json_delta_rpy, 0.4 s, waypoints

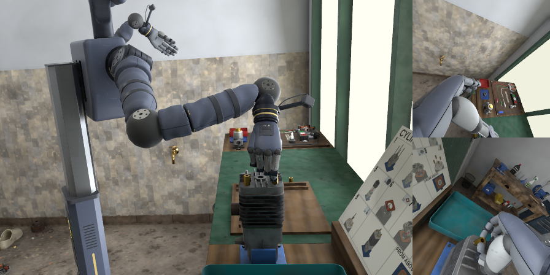R 234 -701 246, 0 -1 -100, -63 -78 0, 2, tips 17 34 106, 18 58 108, 7 45 62, -10 42 56, -22 41 51. L 479 372 554, 64 -54 -54, -44 -84 32, 96, tips 15 12 123, 21 -106 124, 4 -106 125, -13 -107 122, -28 -104 102. Base. Camera -272 -1347 576, 45 86 -26, 88 -48 -7

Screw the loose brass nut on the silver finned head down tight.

{"right": {"position": {"x": 2.8, "y": 0.8, "z": -0.1}, "rotation": {"roll": 0.1, "pitch": 0.3, "yaw": -31.0}, "grip": 0.00, "thumb": {"thumb_x": 1.2, "thumb_y": 7.9, "thumb_z": -3.4}, "index": {"index_x": 2.0, "index_y": -9.9, "index_z": -5.5}, "middle": {"middle_x": 0.0, "middle_y": 0.0, "middle_z": -0.1}, "ring": {"ring_x": -0.1, "ring_y": 0.2, "ring_z": -0.3}, "little": {"little_x": 0.5, "little_y": -0.2, "little_z": 0.6}}, "left": {"position": {"x": 0.4, "y": -1.0, "z": 0.2}, "rotation": {"roll": 0.1, "pitch": 0.0, "yaw": 0.0}}, "base": {"forward": 0.1, "left": 0.0, "turn_left": 0.0}}
